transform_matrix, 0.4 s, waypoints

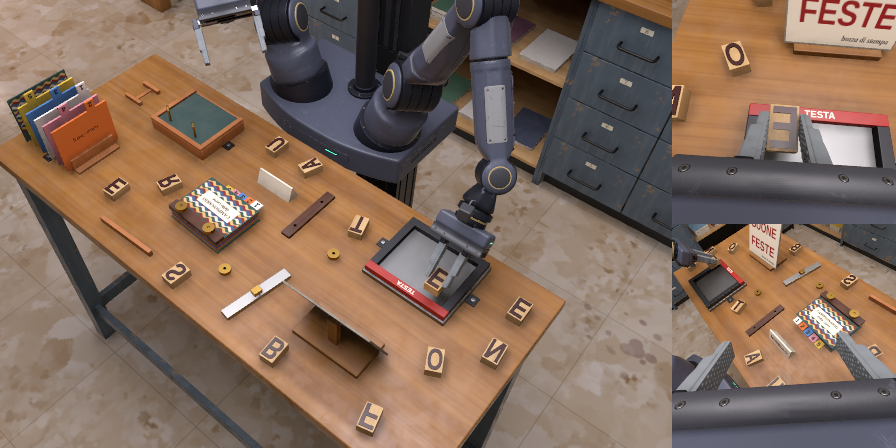R 328 -74 294, 41 66 -63, 80 -59 -10, 110. L 380 509 76, 70 1 -72, 1 -100 -1, 31. Base. Camera 1085 835 1143, -49 -41 -77, -64 77 0
right matrix: 0.436 0.801 0.409 0.328 0.467 -0.590 0.658 -0.074 0.769 -0.096 -0.632 0.294; gripper: 0.110
left matrix: 0.717 0.008 0.697 0.380 0.001 -1.000 0.010 0.509 0.697 -0.006 -0.717 0.076; gripper: 0.031
base: 0.000 0.000 0.000

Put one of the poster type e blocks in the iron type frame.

right matrix: 0.436 0.801 0.409 0.328 0.468 -0.590 0.658 -0.074 0.769 -0.096 -0.632 0.294
left matrix: 0.717 0.003 0.697 0.376 -0.002 -1.000 0.006 0.506 0.697 -0.005 -0.717 0.074; gripper: 0.021
